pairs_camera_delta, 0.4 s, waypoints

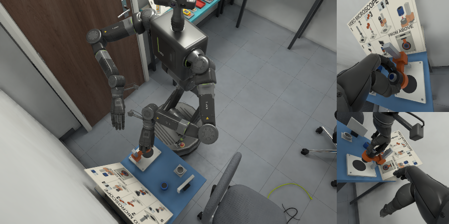R -264 48 1287, -9 75 66, 16 66 -73, 96, tips 15 -12 123, 21 106 124, 4 106 125, -13 107 122, -28 104 102. L -128 181 1250, -1 50 86, 21 -84 49, 39, tips 15 -20 124, 24 -73 125, 6 -74 126, -10 -41 66, -21 -39 59. Base. Camera 2126, -2 -49 -87

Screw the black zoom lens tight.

R: position x=+0 y=+0 z=+0 rotation rx=+0.0 ry=-0.1 rz=+0.0 thumb thumb_x=+0 thumb_y=+0 thumb_z=+0 ring ring_x=+0 ring_y=+0 ring_z=+0 | L: position x=+2 y=+1 z=+0 rotation rx=-0.1 ry=+20.6 rz=+33.9 grip=-18 thumb thumb_x=+1 thumb_y=-25 thumb_z=-6 index index_x=-1 index_y=+13 index_z=-3 middle middle_x=-1 middle_y=+14 middle_z=-5 ring ring_x=+0 ring_y=+0 ring_z=-5 little little_x=+2 little_y=-1 little_z=-5 | base forward=+0 left=+0 turn_left=+0.0
